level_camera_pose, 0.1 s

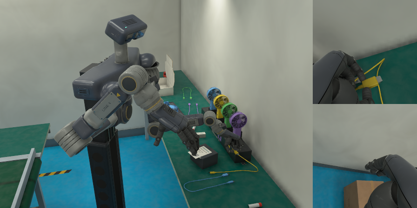R 40 492 745, 0 100 0, 96 0 -27, 96, tips 15 -12 123, 21 106 124, 4 106 125, -13 107 122, -28 104 102. L 394 941 1330, 11 92 -39, -96 0 -27, 5, tips 19 -32 107, 18 -60 108, 6 -45 63, -10 -43 56, -22 -42 51. Base. Camera 1051, -2 43 90, 100 4 0
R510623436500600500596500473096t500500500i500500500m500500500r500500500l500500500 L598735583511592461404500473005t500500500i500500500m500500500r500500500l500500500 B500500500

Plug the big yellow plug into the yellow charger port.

L597735587519592465412500453000t501493497i501508496
